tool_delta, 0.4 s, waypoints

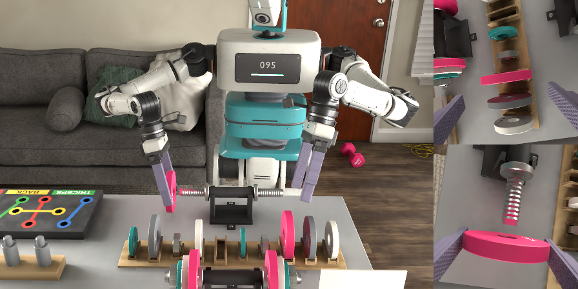R -131 680 1096, 24 94 -24, -2 -24 -97, 114. L 201 580 951, -25 92 -30, 2 31 95, 128. Base. Camera 752, 0 43 90, 100 0 0

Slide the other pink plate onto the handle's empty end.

R501500496500500500488 L500501499500500500500 B500500500
